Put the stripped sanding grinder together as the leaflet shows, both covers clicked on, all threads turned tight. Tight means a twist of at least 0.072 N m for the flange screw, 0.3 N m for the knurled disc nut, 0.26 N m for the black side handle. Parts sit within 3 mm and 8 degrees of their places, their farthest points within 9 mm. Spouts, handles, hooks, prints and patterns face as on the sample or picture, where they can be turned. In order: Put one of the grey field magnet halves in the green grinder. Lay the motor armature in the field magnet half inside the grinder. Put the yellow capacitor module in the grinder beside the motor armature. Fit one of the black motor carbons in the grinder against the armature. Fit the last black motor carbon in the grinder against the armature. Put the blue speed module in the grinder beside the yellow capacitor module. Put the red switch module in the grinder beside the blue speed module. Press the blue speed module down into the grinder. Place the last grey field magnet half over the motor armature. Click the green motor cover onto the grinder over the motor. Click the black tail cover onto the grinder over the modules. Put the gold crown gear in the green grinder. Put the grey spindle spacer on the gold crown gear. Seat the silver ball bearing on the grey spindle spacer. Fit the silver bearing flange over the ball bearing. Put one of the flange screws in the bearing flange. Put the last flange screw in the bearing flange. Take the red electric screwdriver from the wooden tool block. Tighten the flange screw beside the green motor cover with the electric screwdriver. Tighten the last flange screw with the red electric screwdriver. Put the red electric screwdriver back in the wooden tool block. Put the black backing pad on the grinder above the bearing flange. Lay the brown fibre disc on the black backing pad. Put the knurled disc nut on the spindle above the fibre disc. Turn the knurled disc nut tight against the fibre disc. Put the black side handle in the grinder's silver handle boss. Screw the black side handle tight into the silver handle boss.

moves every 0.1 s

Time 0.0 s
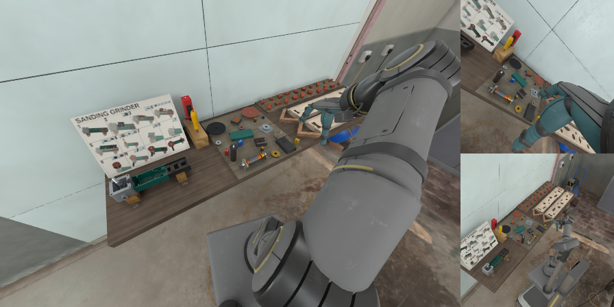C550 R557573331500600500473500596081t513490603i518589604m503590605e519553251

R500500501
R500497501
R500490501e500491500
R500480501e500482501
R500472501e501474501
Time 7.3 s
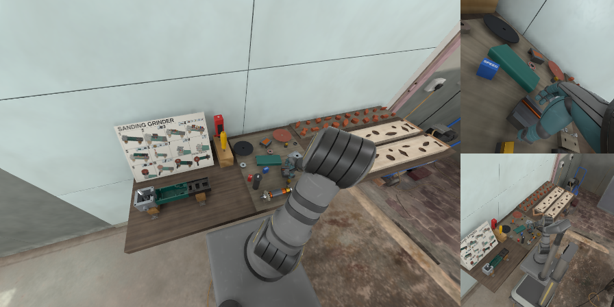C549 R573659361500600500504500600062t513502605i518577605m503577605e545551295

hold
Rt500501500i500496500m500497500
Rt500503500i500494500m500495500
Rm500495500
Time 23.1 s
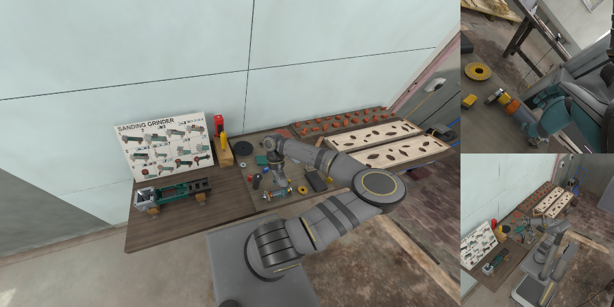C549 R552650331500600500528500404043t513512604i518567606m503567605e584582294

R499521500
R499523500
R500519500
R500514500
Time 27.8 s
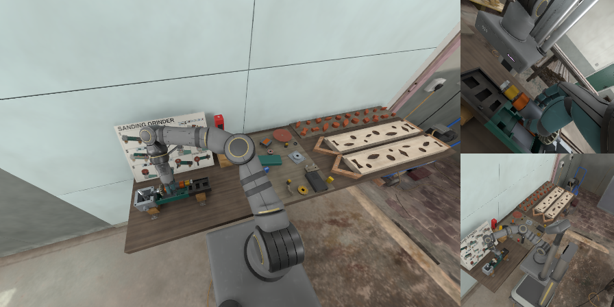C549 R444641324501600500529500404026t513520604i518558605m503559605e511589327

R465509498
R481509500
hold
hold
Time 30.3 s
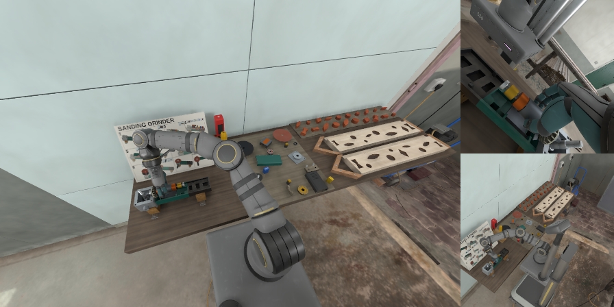C549 R435641327499600500526500404026t513520604i518558605m503559605e500590327

R502511500
R501511500
R501508500
R501507500
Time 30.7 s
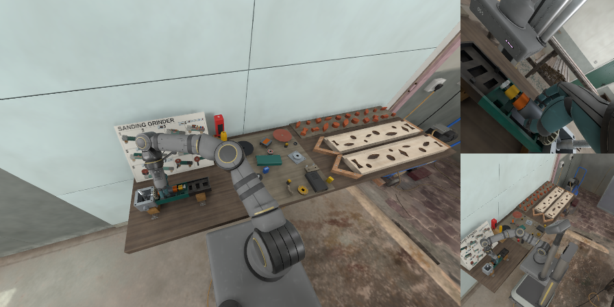C549 R435645327498600500526500403026t513520604i517558605m503558605e500592328

hold
hold
hold
hold
R501499500t502520494i500487496m500494498
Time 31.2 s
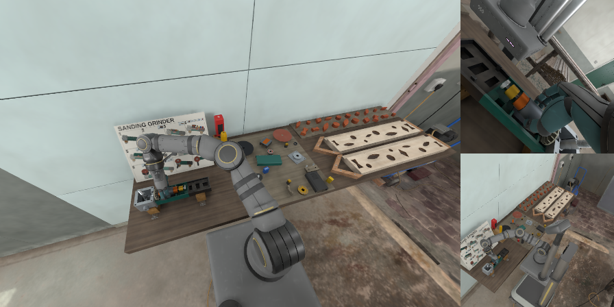C549 R435646327498600500526500403026t513520604i517558605m503558605e500592328

Rt501507498i500495499m500498499
Rt500499500i500501500m500501500
Rt500499500i500501500m500501500
Rt500499500i500502500m500502500
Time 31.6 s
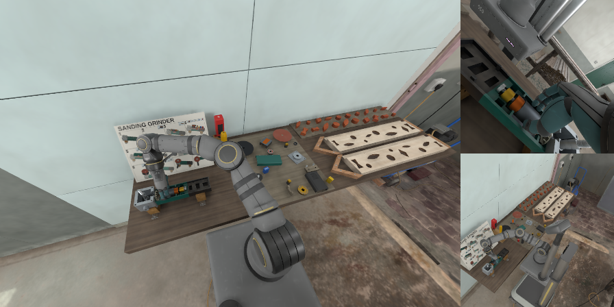C549 R435646327498600500526500403029t513518604i517559605m503559605e500592328

Rt500496500i500504500m500504500
Rt500495500i500506500m500506500
Rm500504500
Ri500505500
Rt500496501i501505501m501502501
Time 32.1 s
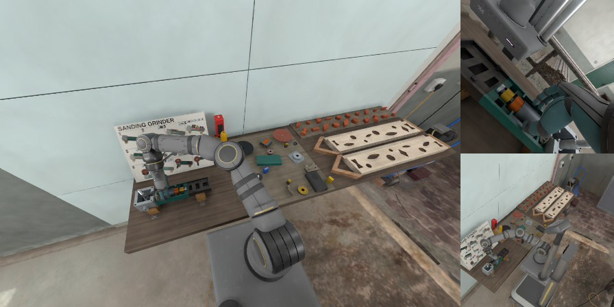C549 R435646327498600500526500403034t513516604i517562605m503564605e500592328

Ri501506501m501502501
R501497500i501507501
R501493500t499495501m500503501
R501487500i500508500
R501484500t500498500i500502500m500501500
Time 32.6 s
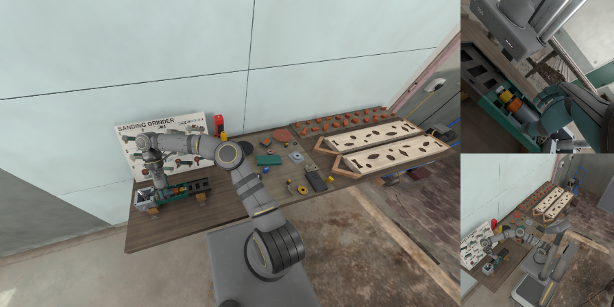C549 R435644327498600500526500403043t512512605i518569605m504567606e500592328

R501486500t500501500i500498500m500499500
Rt500502499i500496500
hold
hold
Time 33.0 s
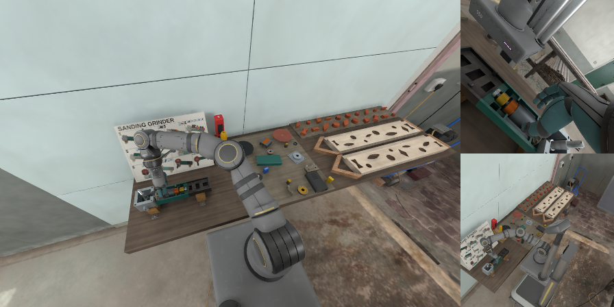C549 R435641327498600500526500403039t513514604i518565605m504566606e500590327

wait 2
Rt500497501i499504501m500496498
Rt500490501i498511501m500483489
Rt500482500i496519499m501476476
Rt500480498i496519497m501476464
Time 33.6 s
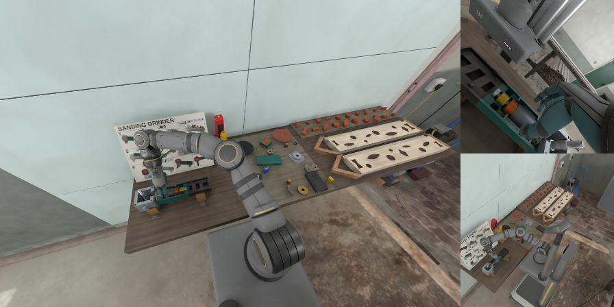C549 R435641327498600500526500403045t513505605i516576606m503549595e500590327

Rt500484498i497513497m502487469
hold
Rm500499493
Rm500500497
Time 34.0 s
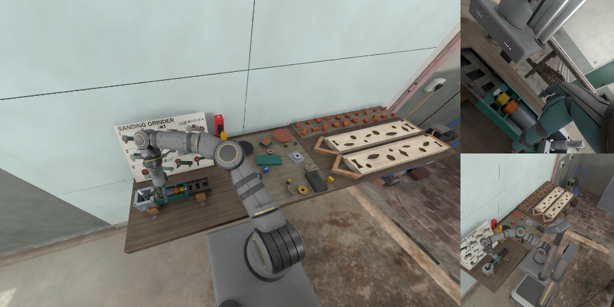C549 R435641327498600500526500403060t512489603i513588604m505536564e500590327

hold
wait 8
R502496502500504500500t500505502i499489502
R503493503500508500500t500510502i499483502
R507490507500515500500t500511501i500483501
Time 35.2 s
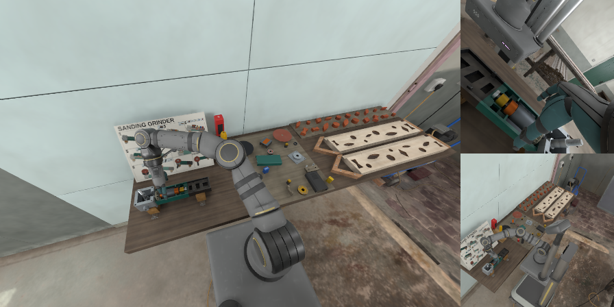C549 R435640327498600500522500402049t513495605i512576605m505537563e501590328

R511490511500520500500t500511500i500488500
R517491516500524500500t500508499i500489500
R523492519500526500500t500506499i500495500
R530494521500527500500t500510500i500495500
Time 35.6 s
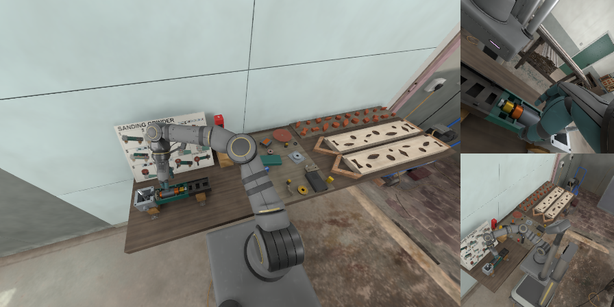C549 R440637331498600501498501400032t513506605i512565605m505537563e510586330

R538495522500528500500t500511500i500497500e555484506
R546496522500528500500t500499500i500498500e561483502
R553496522499528500500t500505500i501491499m500500499e565483497
R560496522499527500500t500501500i500499500m501500500e567482490
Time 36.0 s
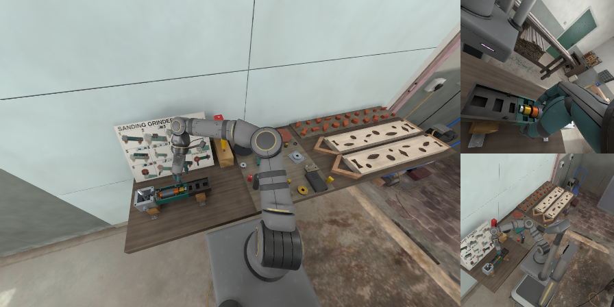C549 R453636338498600501469500405023t513512605i513559605m505537562e527581331

R565497522499527500500t500504500m500500501e568481483
R570498521500527499500t500504499i500499500m500500501e568482476
R574498520500527499500t500503500i500502500
R577499518500526499500
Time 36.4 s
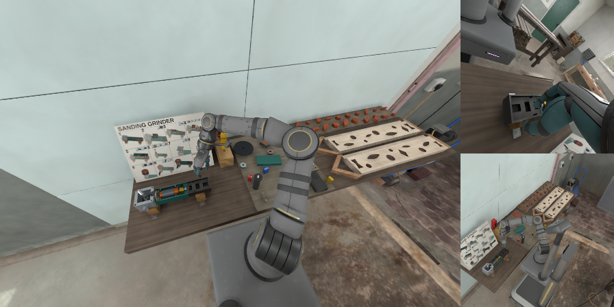C549 R474636344499600501443501418020t513516604i513560605m505536563e548575325

R579499517500525500500
R580500515499525500500
R580500514499524500500
R580501513499524499500
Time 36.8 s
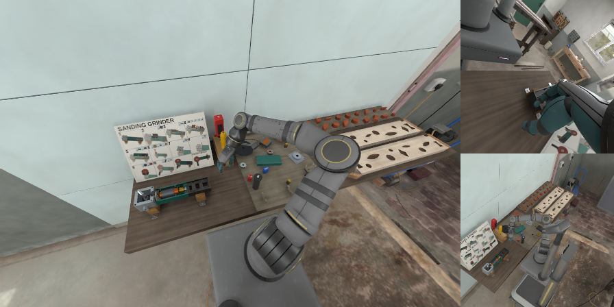C549 R498636349499600501424500435020t513516605i513562605m505536563e565572312

R579501512499523499500
R580502512500523499500
R580503511500522499500
R580504510500522499500
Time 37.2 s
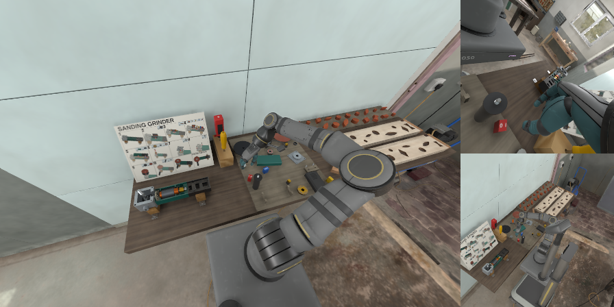C549 R522636352499600501411500455020t513516605i513562605m505536563e574571299

R580504509500522499500
R579505509500522500500
R580506509500523500500
R580507508499523500500
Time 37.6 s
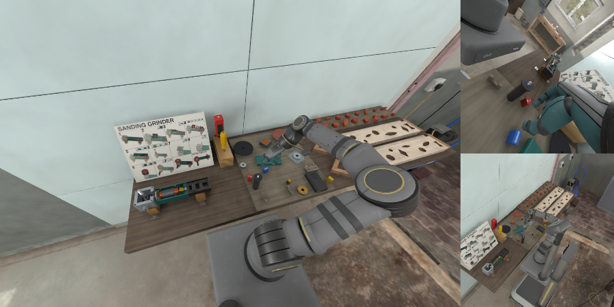C549 R546638355499600501403500477020t513516605i513562605m505536563e580572289

R580507507499523499500e514512482
R579508505499523499500
R579508504500524499500
R579509502500525499500
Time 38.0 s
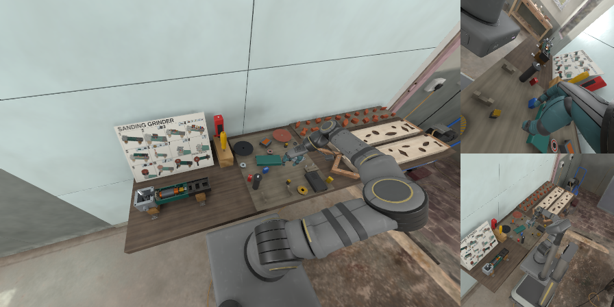C549 R570640357500600501400500502020t513516605i513562605m505536563e584576284

R579510501500526499500
R577510499500527500500
R573510498500528500500
R568510496500528500500
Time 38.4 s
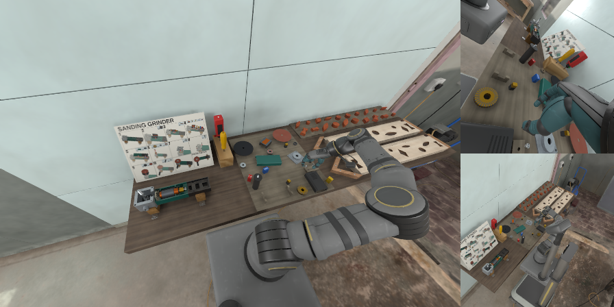C549 R593643356499600501405499530020t513516605i513562605m505536563e587581282

R563510494500528499500
R556510491500528499500
R549509489500528499500
R541509488500527499500
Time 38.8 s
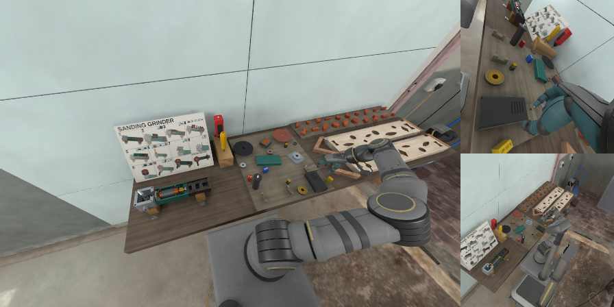C549 R610646353500600501417500556020t513516605i513562605m505536563e589584280

R534508487500527500500e503503481
R526509488500526500500
R519510489500524500500
R512510492500520500500
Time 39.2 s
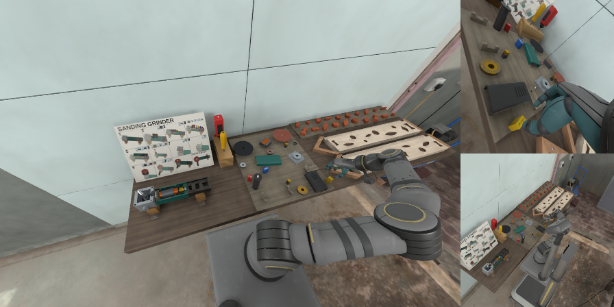C549 R619649350500600500435500576020t513516605i513562605m505536563e589584274

R507509496500515500500
R503507498
hold
hold
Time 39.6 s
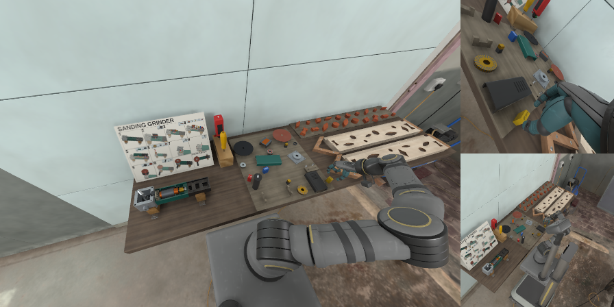C549 R620651349500600501443499582020t513516605i513562605m505536563e589583271

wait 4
R498500501
R497500502
hold
hold
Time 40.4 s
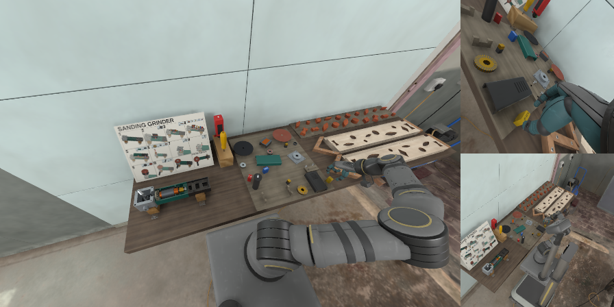C549 R620652349500600501443499582020t513516605i513562605m505536563e589583271

hold
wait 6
R501505500499502500500
R501511499499503499500
R501516499
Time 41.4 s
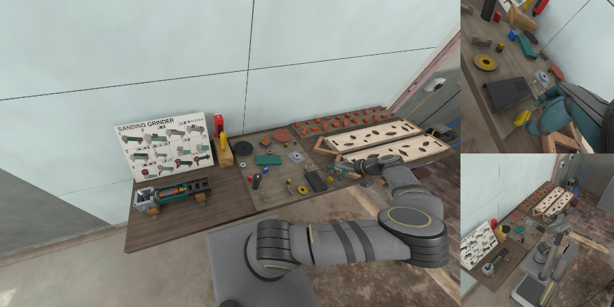C549 R620653349500600500444500583020t513516605i513562605m505536563e589583271

R500517500
R500513501500501500500
R499509501
R500505501
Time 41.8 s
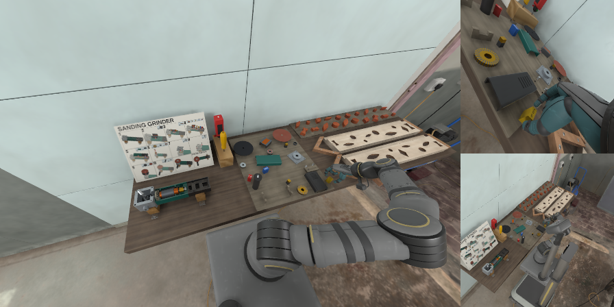C549 R620657349500600500446500584020t513516605i513562605m505536563e590585271

hold
hold
Rt500504500i500498500
Rt500506500i500495500
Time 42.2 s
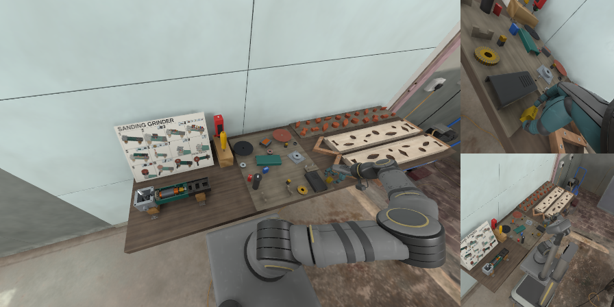C549 R620658349500600500446500584018t513518605i513561605m505536563e590585271

hold
Rt500506500i500495500
Rt500505500i500495500
Rt500505500i500495500
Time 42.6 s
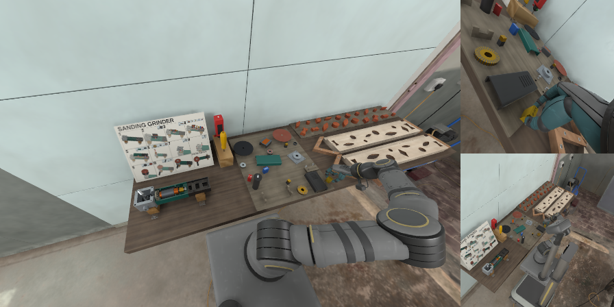C549 R620658349500600500446500584009t513524605i513556605m505536563e590585271

Rt500505500i500495500
Rt500504499i500496499m500500499
Rt500509497i501492497m500500497
Rt501513496i502488496
Rt501512496m500500497
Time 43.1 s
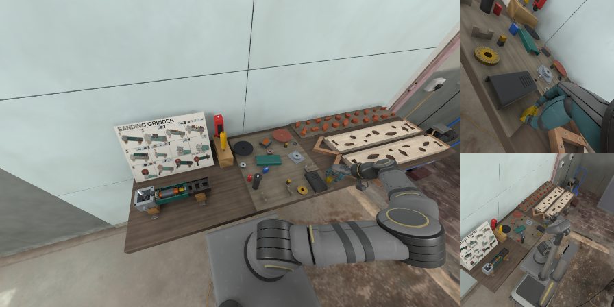C549 R620658349500600500446500584007t513526605i513554605m505537561e590585271

Rt501513496i502488497m500500497
hold
Ri502487496m500500497
hold
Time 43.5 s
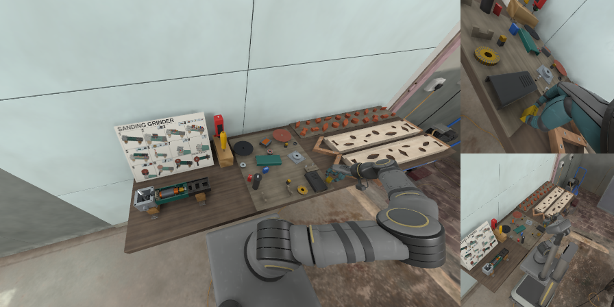C549 R620658349500600500446500584007t513526604i513555605m506537557e590585271

hold
R499494501500497500500m500500498
R498488501500494499500
R495483500500488498500
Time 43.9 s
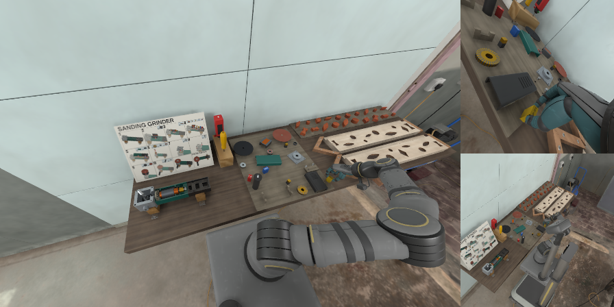C549 R620656349501600500443500582007t513526605i513554605m506537555e590585272

R491480500500482498500m500500498
R485480499500478498500
R480480499500475498500
R474481498500474497500
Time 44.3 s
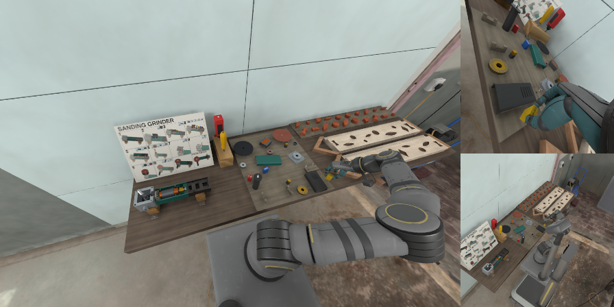C549 R616650348503600501426502568007t513526605i513554605m506537553e589584273

R469481498500473497500
R463481496501473497500
R458481496501473498500e493487495
R452481495501473498500
